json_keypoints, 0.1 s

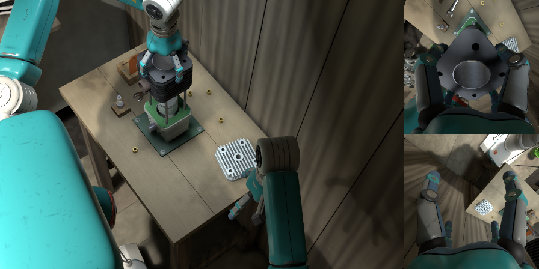R 454 -159 318, 0 0 -100, -1 100 0, 126, tips 0 -73 123, 72 0 123, 0 72 123, -72 0 123. L 416 259 334, -1 0 -100, 98 18 -1, 101, tips 0 58 124, 58 0 124, 0 -57 124, -57 0 124. Base. Camera 94 -497 1399, 26 43 -86, 89 -45 4
{"right": {"points": [454.7, -159.1, 437.8, 454.7, -232.2, 317.8, 453.9, -86.1, 317.7], "thumb": [0.0, -72.6, 123.2], "index": [72.4, 0.0, 123.3], "middle": [0.0, 72.4, 123.3], "ring": [-72.4, 0.0, 123.3]}, "left": {"points": [417.3, 258.9, 453.6, 476.1, 269.5, 333.1, 356.5, 248.2, 334.1], "thumb": [0.0, 58.4, 124.2], "index": [57.7, 0.0, 123.5], "middle": [0.0, -56.5, 123.7], "ring": [-56.7, 0.0, 123.7]}, "base": [0.0, 0.0, 0.000]}

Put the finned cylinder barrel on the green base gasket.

{"right": {"points": [454.0, -160.0, 438.0, 454.1, -233.0, 318.0, 453.3, -86.9, 318.0], "middle": [0.0, 72.3, 123.3]}, "left": {"points": [426.4, 271.8, 450.7, 478.0, 280.9, 330.3, 373.0, 262.5, 331.1], "thumb": [0.0, 23.8, 121.5], "index": [2.7, 1.0, 109.5], "middle": [1.0, -3.6, 109.7], "ring": [-2.7, 1.0, 109.7]}}
